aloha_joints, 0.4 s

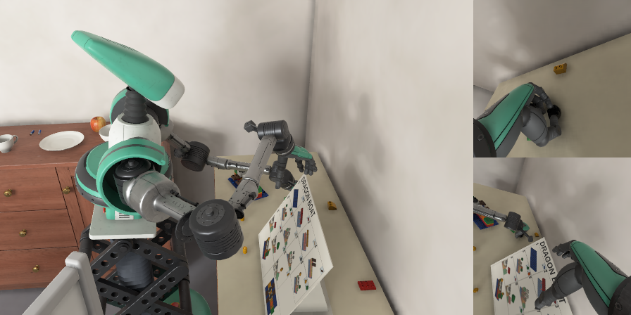R joints 102 61 -78 120 -97 69 -153, 482 -131 1043, 0 -1 -100, 83 56 0, 96, tips 15 -12 123, 21 106 124, 4 106 125, -13 107 122, -28 104 102. L joints 42 14 -42 76 0 -74 60, 612 126 723, 1 0 -100, -93 -38 0, 7, tips 18 -30 107, 18 -62 108, 7 -43 70, -10 -40 62, -21 -40 56. Torso joints 229. Base. Camera 151 -1099 1700, 15 85 -50, 98 -18 -2
[0.732, 0.251, -0.729, 1.325, 0.001, -1.291, 1.053, 0.08, 0.018, -0.030, 0.107, 0.018, -0.062, 0.108, 0.007, -0.043, 0.070, -0.010, -0.040, 0.062, -0.021, -0.040, 0.056, 1.788, 1.061, -1.366, 2.087, -1.698, 1.209, -2.665, 1.00, 0.015, -0.012, 0.123, 0.021, 0.106, 0.124, 0.004, 0.106, 0.125, -0.013, 0.107, 0.122, -0.028, 0.104, 0.102, 0.229, 0.000, 0.000, 0.000]

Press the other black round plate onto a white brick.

[0.732, 0.282, -0.705, 1.389, 0.026, -1.334, 1.024, 0.00, 0.018, -0.033, 0.105, 0.019, -0.056, 0.105, 0.007, -0.043, 0.065, -0.010, -0.041, 0.058, -0.021, -0.041, 0.053, 1.788, 1.061, -1.366, 2.087, -1.698, 1.210, -2.664, 1.00, 0.015, -0.012, 0.123, 0.021, 0.106, 0.124, 0.004, 0.106, 0.125, -0.013, 0.107, 0.122, -0.028, 0.104, 0.102, 0.229, 0.000, 0.000, 0.000]
